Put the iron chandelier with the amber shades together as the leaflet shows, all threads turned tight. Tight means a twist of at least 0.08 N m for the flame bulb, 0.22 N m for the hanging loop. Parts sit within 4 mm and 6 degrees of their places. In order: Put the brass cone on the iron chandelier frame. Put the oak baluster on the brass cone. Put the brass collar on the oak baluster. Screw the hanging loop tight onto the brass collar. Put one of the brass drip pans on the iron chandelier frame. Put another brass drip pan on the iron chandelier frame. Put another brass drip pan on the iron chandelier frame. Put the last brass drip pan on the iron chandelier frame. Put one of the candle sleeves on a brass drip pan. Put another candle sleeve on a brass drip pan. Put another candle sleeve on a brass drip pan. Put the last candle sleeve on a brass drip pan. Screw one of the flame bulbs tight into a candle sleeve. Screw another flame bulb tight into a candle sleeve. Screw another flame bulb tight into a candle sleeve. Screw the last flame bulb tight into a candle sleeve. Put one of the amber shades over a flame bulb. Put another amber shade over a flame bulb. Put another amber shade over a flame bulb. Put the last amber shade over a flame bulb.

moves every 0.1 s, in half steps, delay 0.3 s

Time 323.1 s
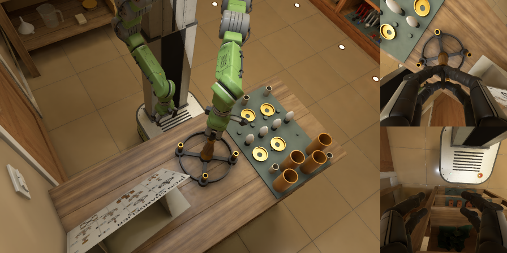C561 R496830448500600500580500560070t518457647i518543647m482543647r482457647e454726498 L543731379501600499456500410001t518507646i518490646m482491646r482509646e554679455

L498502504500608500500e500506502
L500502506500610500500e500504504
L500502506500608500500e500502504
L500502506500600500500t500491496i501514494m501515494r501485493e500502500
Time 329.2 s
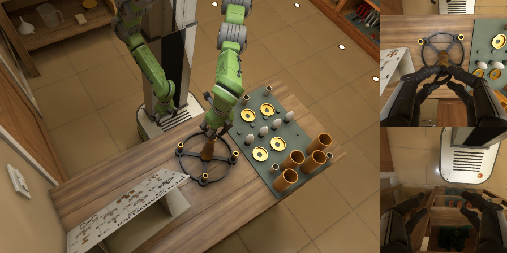C561 R496830448500600500580500560070t518457647i518543647m482543647r482457647e454726498 L543731379500600501591499541013t518515646i518485646m482486647r482515647e554690452

L500498502498608500500m500498500
L500498504500608500500
L498498504500608500500
L500498504500608500500
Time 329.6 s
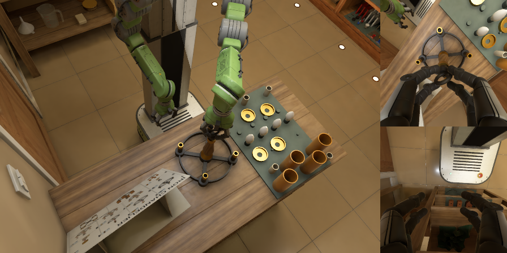C561 R496830448500600500580500560070t518457647i518543647m482543647r482457647e454726498 L543731379500600500593500463014t518515647i518485646m482486646r482515647e554686453

L500498504500606500500m500498501
Re498500500 L500498502498606500500m500498501e500476506
L500498504498608500500e500486504
L500498504500608500500
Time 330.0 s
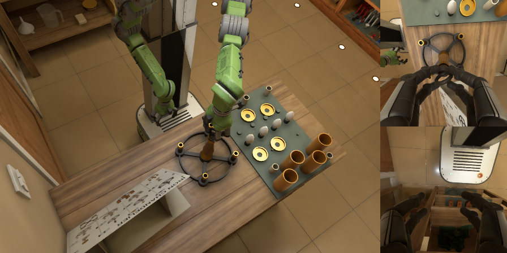C561 R496830448500600500580500560070t518457647i518543647m482543647r482457647e454726498 L543731379500600501537500407014t518515647i518485646m482485646r482515647e554682454

L500498504500608500500e500498502
L500498502498608500500e500504502
L500498504498608500500e500504502
Re500498500 L500498504500606500500e500504500
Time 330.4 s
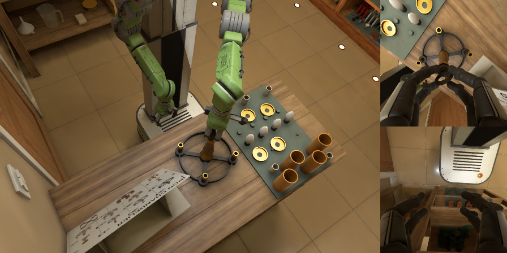C561 R496830449500600500580500560070t518457647i518543647m482543647r482457647e454726498 L542731379500600500459500409014t519515647i518485646m482484647r482515647e554679455

L500498504500606500500
Re502498500 L500498504500608500500t500501500m500501500e500502500
L500498504500608500500
L500498504500584500500
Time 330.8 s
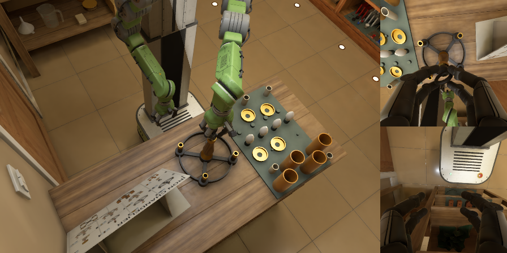C561 R496830448500600500580500560070t518457647i518543647m482543647r482457647e454726498 L542731379500600500406500466014t519515647i518485646m482484647r482515647e554680455

L500498504500542500500
L500498504500488500500t500507500i500494500m500495499r500506500
L502498504500438500500t499514500i500488500m500488499r500511500
L502500504500408500500t499514500i500488500m500488499r500512500
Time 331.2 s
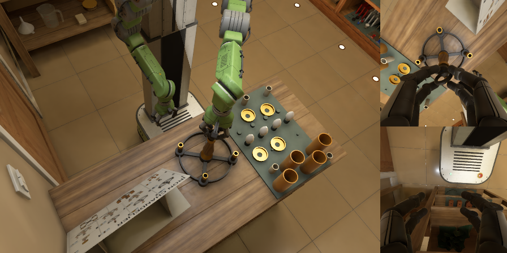C561 R496830448500600500580500560070t518457647i518543647m482543647r482457647e454726498 L542731379500600500405500532014t519515646i518485646m482484647r482515647e554678455

L502500502500398500500t500507500i500492500m500492500r500508500
L502498502500398498500t500501500m500497500
L502498502500398498500t500498500
L500498504500398500500
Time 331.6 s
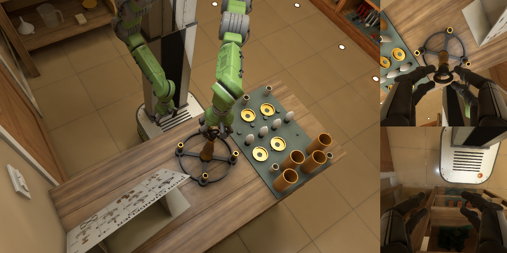C561 R496830449500600500580500560070t518457647i518543647m482543647r482457647e454726498 L542731379500600500400500494035t518527647i518476647m482475646r482524647e554680455

L500498504500398500500t500499500
L500498504500400500500
L500500504500400500500
L502500502498398500500
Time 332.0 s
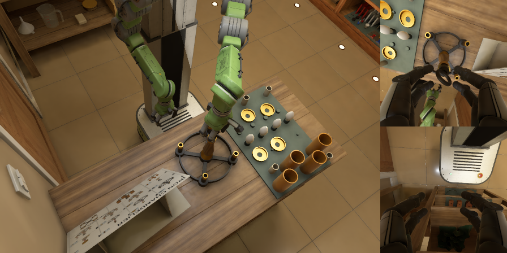C561 R496830448500600500580500560070t518457647i518543647m482543647r482457647e454726498 L543731379500600500440501420039t518528647i518473647m482472646r482527647e554684454

L502498502500400500500
L500498504500400500500
L500498504500398500500
L500500504500398500500
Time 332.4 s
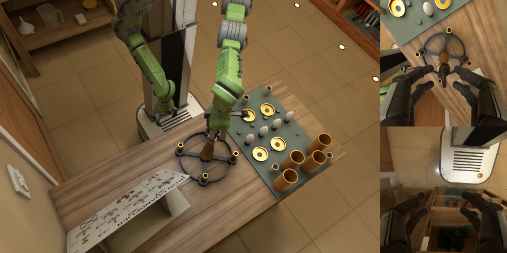C561 R496830448500600500580500560070t518457647i518543647m482543647r482457647e454726498 L543731379500600500502500400039t518528647i518473647m482472646r482527647e554688453

L502498502500398500500e500504496
L500498502500400500500
L500498502500400500500e500502496
L500498504500422500500t500494500i500505500m500505500r500494500
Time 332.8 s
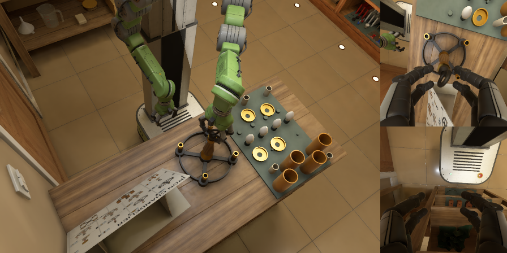C561 R496830448500600500580500560070t518457647i518543647m482543647r482457647e454726498 L543731379500600500577500436039t518528647i518473647m482472646r482527647e554692452

L500498504500464500500t500489500i500511500m500511500r500488500
Lt500489500i500512500m500511500
Lt500495500i500505500m500504500r500494500
Lt500497500i500504500m500505500r500497500
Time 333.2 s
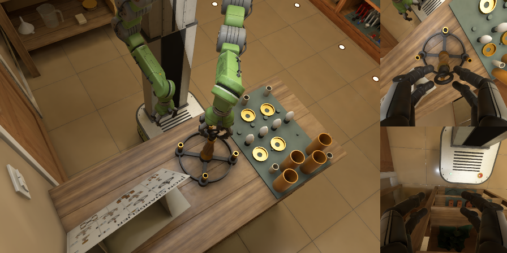C561 R496830448500600500580500560070t518457647i518543647m482543647r482457647e454726498 L542731379500600500600500493034t518524647i518475647m482474646r482525647e554692452

Lt500496499i500505498m500505499r500494498
Lt500499500i500502500m500501500r500499500
L502498504500522500500m500501500
L502498504500562500500
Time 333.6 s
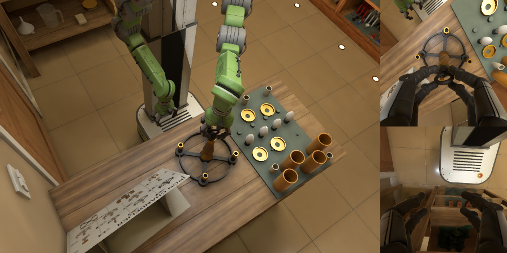C561 R496830448500600500580500560070t518457647i518543647m482543647r482457647e454726498 L542731379500600500600500493016t518516647i518483647m482483646r482516647e554692452

L502498502500592500500
L500498502500602500500
L500498504500602500500
L500498504500602500500m500500501
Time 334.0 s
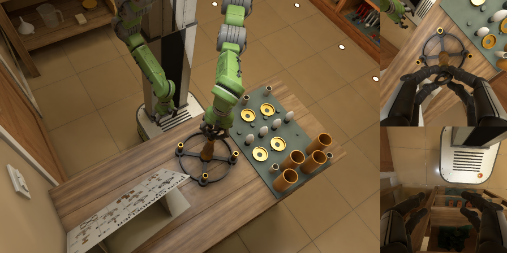C561 R496830448500600500580500560070t518457647i518543647m482543647r482457647e454726498 L543731379500600501593500464014t518515647i518485647m482485646r482515647e554691452

L502498504500600500500
L502498504500600502500
L502500504498602502500t501500500m500499500
L500500504498602500500
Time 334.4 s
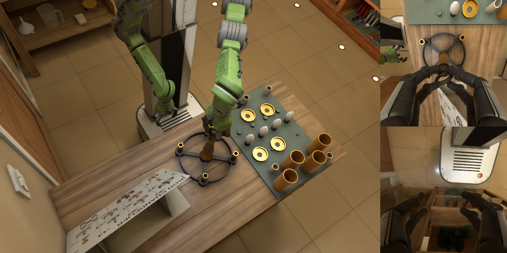C561 R496830448500600500580500560070t518457647i518543647m482543647r482457647e454726498 L543731379500600501542501409014t518515647i518485647m482485647r482515647e554688452

L500498504500602500500
Re500502500 L502498502500602500500e500474504
L502498502498602500500
L500498502498600500500t499499500
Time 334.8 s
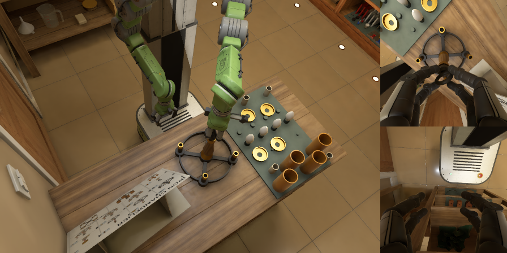C561 R496830449500600500580500560070t518457647i518543647m482543647r482457647e454726498 L543731379500600500468501405015t519515647i518485647m482486646r482515647e554685454

L500498502500600500500m500499500
L500498502500602500500e500490502
L502498502500602500500t499500500e500502502
L502498504500602500500
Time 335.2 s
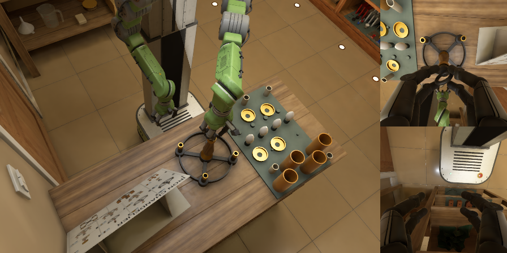C561 R496830449500600500580500560070t518457647i518543647m482543647r482457647e454726498 L543731379500600500412500453014t519515647i518485647m482485647r482515647e554680455

L500498504500578500500
L500498504500538500500
L500498504500488500500t500506500i500495500m500494500r500505500
L502498504500438502500t500513500i500489500m500487500r500511500
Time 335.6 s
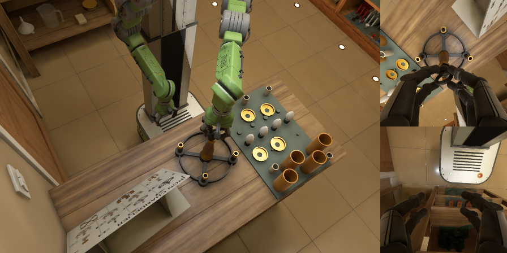C561 R496830448500600500580500560070t518457647i518543647m482543647r482457647e454726498 L543731379501600500403501525014t518515647i518485647m482484647r482515647e554679455

L502498504500408502500t500515500i500488500m500487500r500511500
L500498504500398500500t500508500i500492500m500493500r500508500
L500498502500398500500t500501500
L500498502500398500500
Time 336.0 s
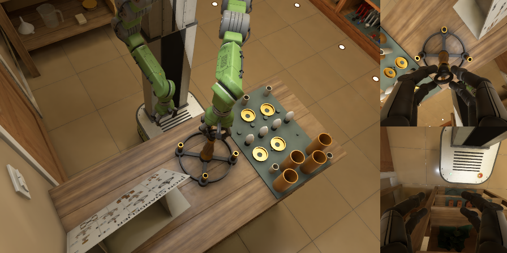C561 R496830449500600500580500560070t518457647i518543647m482543647r482457647e454726498 L543731379500600500400500504029t518524647i518478647m482477647r482522647e555679455

L502498504500398500500
L500500504500398500500
L500500504500400500500
L500498504500400500500
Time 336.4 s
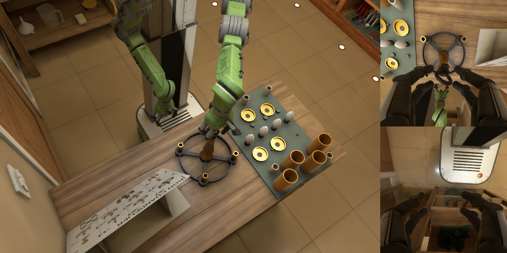C561 R496830448500600500580500560070t518457647i518543647m482543647r482457647e454726498 L543731379500600500425500434039t518528647i518473647m482472647r482527647e555683454

L500498504500398500500
L500498502500398500500
L500498502500398500500
L502498502500400500500
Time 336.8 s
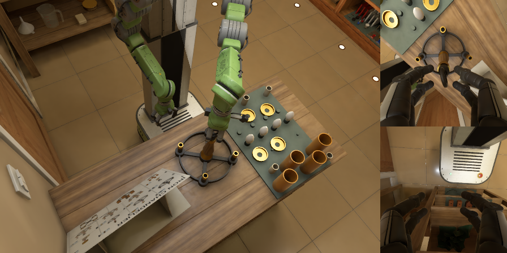C561 R496830448500600500580500560070t518457647i518543647m482543647r482457647e454726498 L543731379500600500491500400039t518527647i518473647m482472647r482527647e554687453

L502500504500400500500
L500500504500398500500
L500498504500398500500e498504496
L500498502500400500500
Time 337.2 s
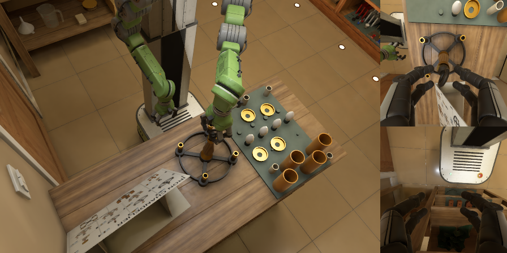C561 R496830448500600500580500560070t518457647i518543647m482543647r482457647e454726498 L543731379500600500562500421039t518527647i518473647m482472647r482527647e554691452

L500498504500422500500t500494500i500506500m500506500r500494500
L502498504500464500500t500488500i500511500m500511500r500488500
Lt500491500i500508500m500509500r500492500
Lt500492497i500512496m500512496r500488496
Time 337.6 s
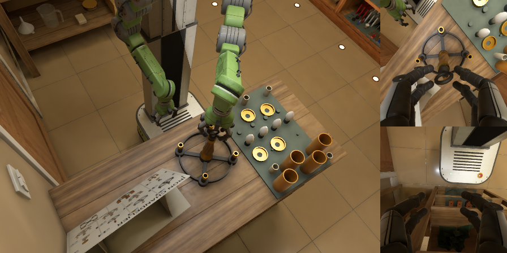C561 R496830448500600500580500560070t518457647i518543647m482543647r482457647e454726498 L542731379500600500599500484038t518527647i518473647m482472647r482527647e554693452

Lt500498500i500502500m500502500r500497500
Lt500497499i500504499m500504499r500495499
Lt500490496i500513495m500514495r500486494
L500498502500522500500t501500500i500501500m500501500r500499500
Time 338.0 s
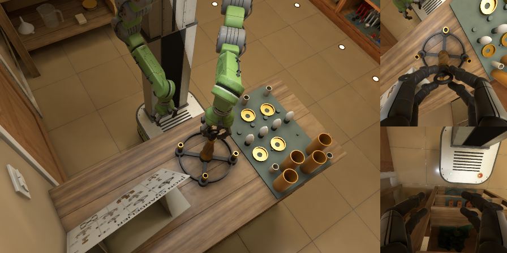C561 R496830448500600500580500560070t518457647i518543647m482543647r482457647e454726498 L543731379500600500600500492014t518515645i518485645m482485645r482515645e554693452

Re498500500 L500500502500562500500t500495498i500508497m500508497r500492497e500484504
L500500504500590500500t500506503i500493504m500493504r500508504
L500498504500600500500
L500498504500602500500t500506503m500492504
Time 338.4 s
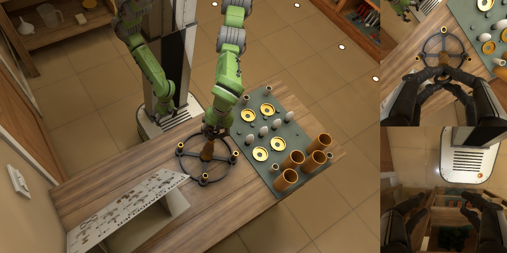C561 R496830449500600500580500560070t518457647i518543647m482543647r482457647e454726498 L543731379500600500598500480004t518511644i518491644m482491644r482508644e554693451

L500500504500600500500i500497501m500494502
L502500502500600500500t500503501m500495501
L502498502500600500500r500501500
L500498504500600502500
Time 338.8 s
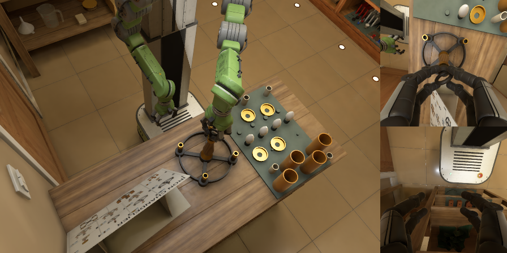C561 R496830449500600500580500560070t518457647i518543647m482543647r482457647e454726498 L543731379500600500566500425012t518514646i518486647m482487646r482514646e554689453

L500498504498600500500
L500498504498602500500t500499500
L500498504500602500500m500501500
L500498502500600500500
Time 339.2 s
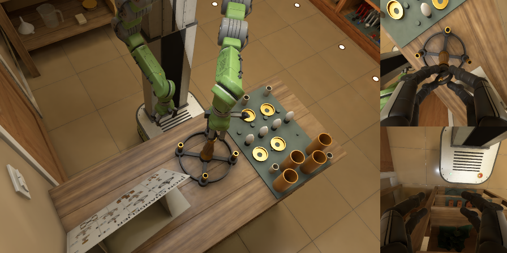C561 R496830448500600500580500560070t518457647i518543647m482543647r482457647e454726498 L543732379500600501488501401016t519517647i518485647m482483647r482515647e554685453

L500498502500600500500
L500498504500600500500t499499500m500502499
L500498504500600500500t499499499m500503499e500490502
L502498504500602500500
